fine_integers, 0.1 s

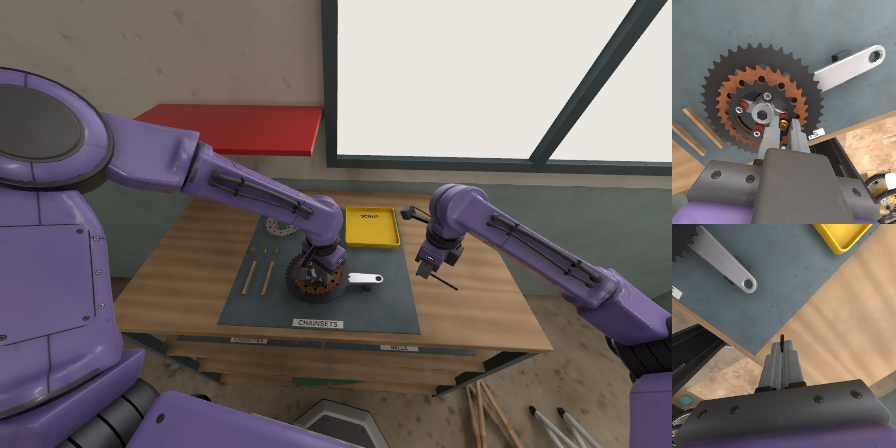R 470 -129 124, 0 0 -100, 89 -45 0, 4. L 425 113 89, 0 0 -100, -46 -89 0, 16. Base. Head 13 46. Camera 129 17 598, 68 15 -72, 22 -98 0
46986,-12938,12361,26759,16418,17,421,42511,11329,8877,-30525,7377,36,1563,0,0,0,2198,7998

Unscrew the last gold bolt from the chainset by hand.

46990,-12915,12364,26754,16416,3,0,42517,11431,8869,-26823,16324,22,1562,24,-2,0,2184,8005
